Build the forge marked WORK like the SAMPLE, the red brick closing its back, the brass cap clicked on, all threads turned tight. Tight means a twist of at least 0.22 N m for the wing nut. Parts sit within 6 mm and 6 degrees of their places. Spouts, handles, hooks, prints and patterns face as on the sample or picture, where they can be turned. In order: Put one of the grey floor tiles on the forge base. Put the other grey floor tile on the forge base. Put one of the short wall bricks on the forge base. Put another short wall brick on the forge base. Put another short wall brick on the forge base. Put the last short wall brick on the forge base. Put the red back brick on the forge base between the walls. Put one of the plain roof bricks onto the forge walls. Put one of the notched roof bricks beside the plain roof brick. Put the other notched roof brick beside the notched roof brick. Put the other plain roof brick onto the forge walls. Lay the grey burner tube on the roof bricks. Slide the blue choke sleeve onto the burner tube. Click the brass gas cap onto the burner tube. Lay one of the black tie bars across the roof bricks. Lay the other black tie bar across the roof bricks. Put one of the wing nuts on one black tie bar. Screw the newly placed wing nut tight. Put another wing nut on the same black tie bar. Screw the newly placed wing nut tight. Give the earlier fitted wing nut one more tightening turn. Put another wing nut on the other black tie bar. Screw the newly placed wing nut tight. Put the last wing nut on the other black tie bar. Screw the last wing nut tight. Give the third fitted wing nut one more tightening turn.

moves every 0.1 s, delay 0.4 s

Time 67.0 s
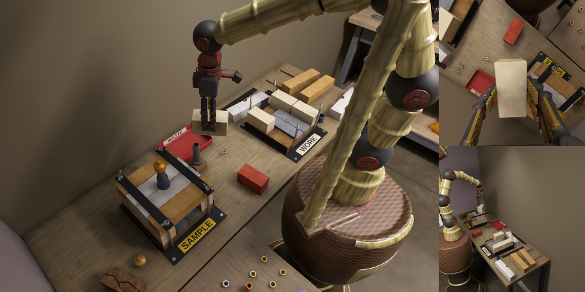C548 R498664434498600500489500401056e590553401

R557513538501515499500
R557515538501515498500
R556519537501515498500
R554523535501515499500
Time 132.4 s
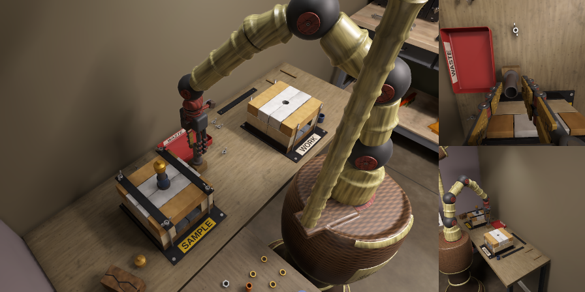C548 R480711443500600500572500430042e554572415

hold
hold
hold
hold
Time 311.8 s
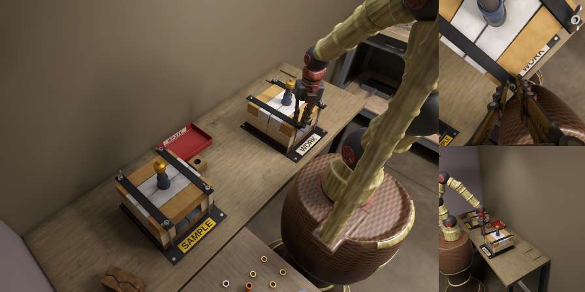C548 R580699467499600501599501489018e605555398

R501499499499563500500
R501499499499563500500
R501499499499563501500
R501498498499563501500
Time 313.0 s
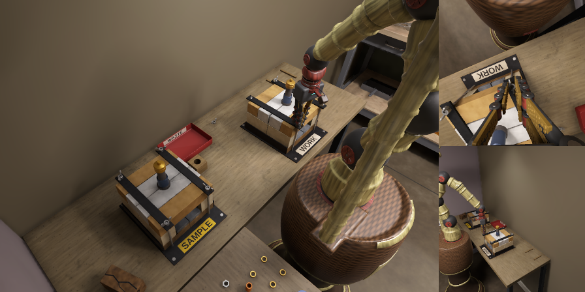C548 R580699468499600501406500467013e605554399

R500498499499563501500
R500498499499563501500
R500498499500563500500
R500498499500563500500
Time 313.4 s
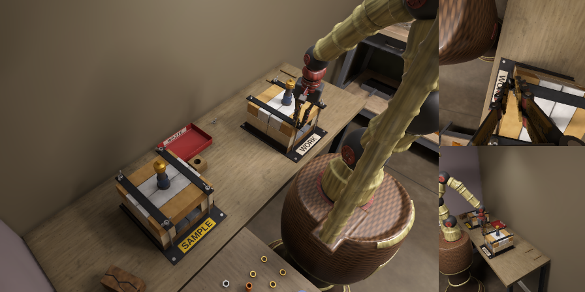C548 R581699468499600501416499554013e604554399

R500498499500563500500
R500498499500563501528
R500498499500563501500
R500498500499559500533
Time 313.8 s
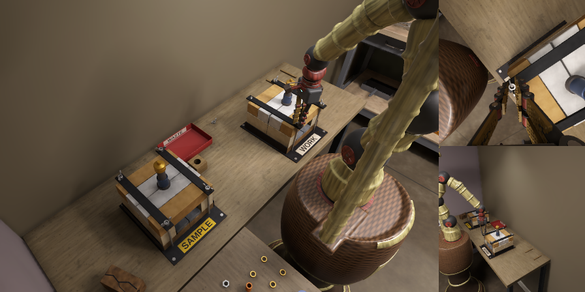C548 R581699467499600501490499599013e604554399

R500498500499538500500
R500498499500515500500
hold
hold
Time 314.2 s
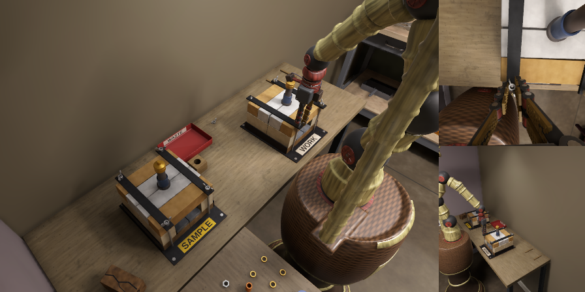C548 R580699467499600501571500570013e605554399

hold
hold
hold
hold
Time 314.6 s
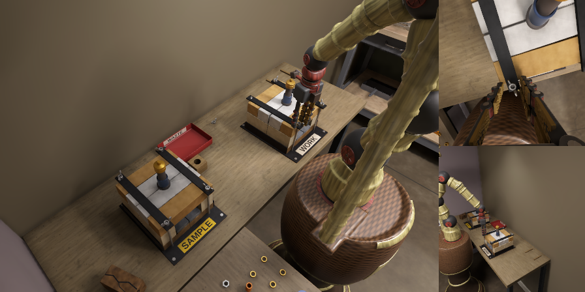C548 R580699467499600501585500552040e604554399

hold
R502499500500475500500
R502499500500450500500
R501498500500438500500
R501498499500438500500
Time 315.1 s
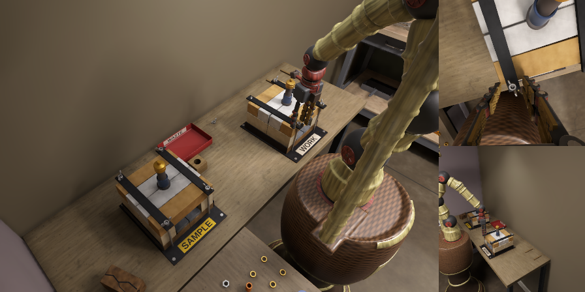C548 R580699467499600501585500552046e604554399

R501499499501438501500
R501499499500437501500
R501499499500437500500
R501499500501437500500
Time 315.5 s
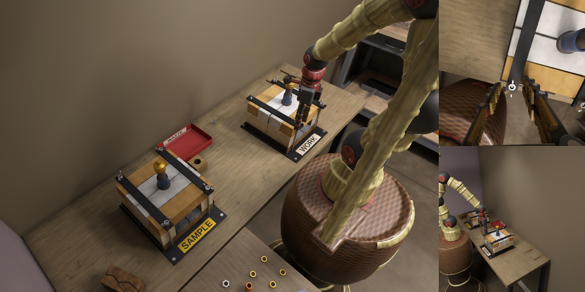C548 R580699467499600501534500594046e604554399

R501499499501437500500
R501498499501437500500
R501498499500437500500
R501499500500438500500
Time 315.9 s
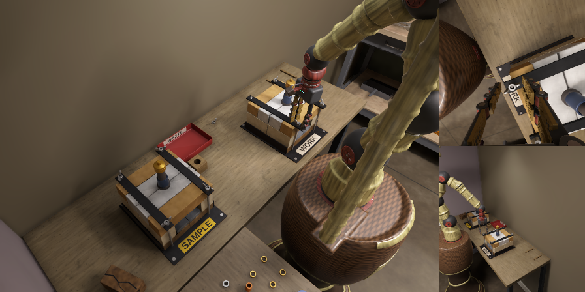C548 R580699467499600501448499585046e604554399

R501499500500438500500
R501499500501437500500
R501499499501437500500
R501499499501437500500
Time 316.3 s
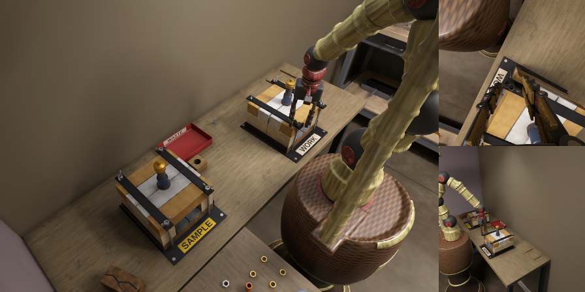C548 R580699467499600501401499512046e605554399

R501499499500437500500
R501499500500437500500
R501499500501438500500
R501498500501438500500
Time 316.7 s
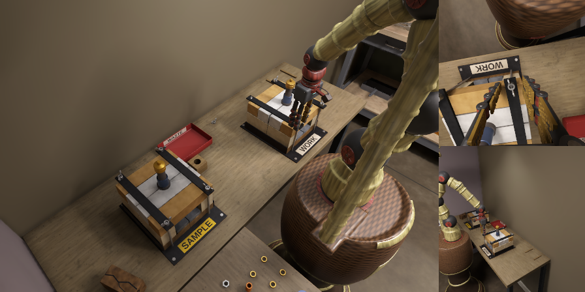C548 R580699467499600501429500430046e605554399

R502498499501437500500
R501499499500437500500
R501499499500437500500
R501499500501437500476
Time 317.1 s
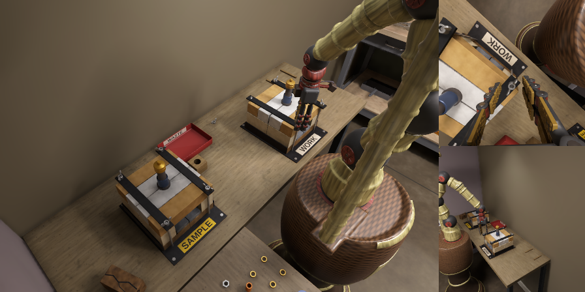C548 R580699467499600501510501401046e604554399

R501499500501437500500
R501499499500442500472
R501498499500462500500
hold
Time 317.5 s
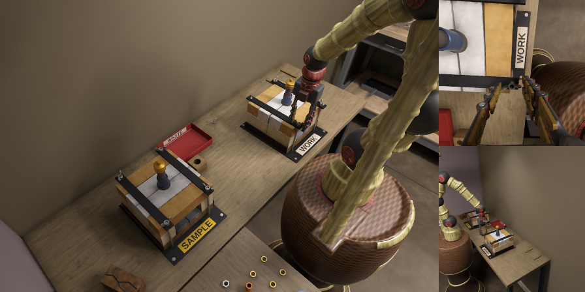C548 R580699467499600501585501447046e604554399

hold
hold
hold
R499499500500500501497
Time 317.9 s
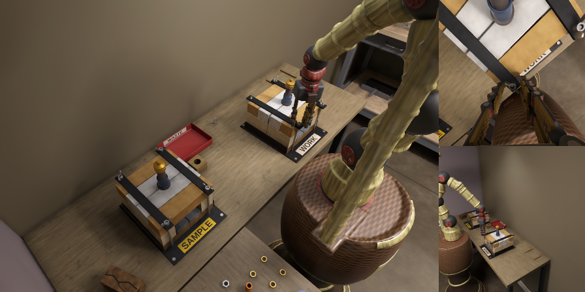C548 R580699467500600501599500511032e604554399

R500499500
hold
hold
hold
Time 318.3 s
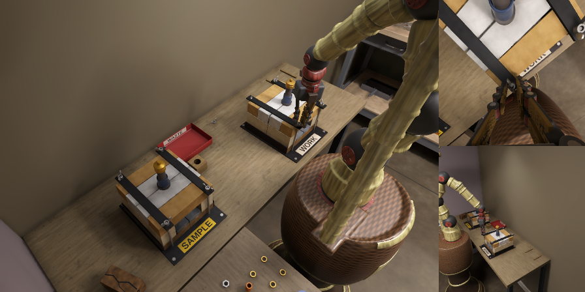C548 R580699467499600501599500511018e604554399

hold
hold
R500498499500525500484
R500498499500550500500
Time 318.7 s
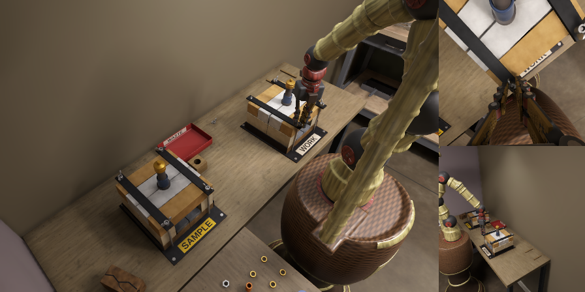C548 R580699467499600501599501512016e604554399

R501498499500563500500
R501498499499564500500
R501498499499563500500
R501498499499563500500
R501498499499563500500
